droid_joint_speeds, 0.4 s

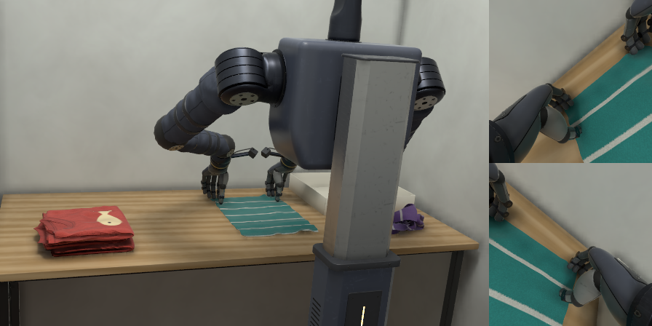R joints 50 22 -68 66 28 -52 49, 652 -121 17, -2 2 -100, 100 5 -2, 44, tips 15 17 124, 20 76 125, 4 76 126, -12 77 122, -28 79 109. L joints 55 19 -80 65 32 -51 57, 644 78 17, -4 -2 -100, -100 7 3, 44, tips 15 -17 125, 21 -77 125, 4 -76 125, -13 -77 121, -28 -79 109. Torso joints 760. Base. Camera -1134 630 610, 91 -32 -24, -32 -95 7

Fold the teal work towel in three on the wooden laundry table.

[0.01, 0.09, 0.03, 0.22, 0.01, -0.15, 0.04, 0.54, 0.000, 0.000, 0.000, 0.003, 0.000, 0.000, -0.003, -0.003, -0.003, 0.000, 0.000, 0.000, 0.000, 0.000, 0.000, 0.06, 0.10, -0.04, 0.22, 0.00, -0.12, 0.10, 0.54, 0.000, 0.000, 0.000, 0.000, 0.003, -0.001, 0.000, 0.000, 0.000, 0.000, 0.000, 0.000, 0.000, 0.000, 0.000, 0.000, 0.000, 0.000, 0.000]
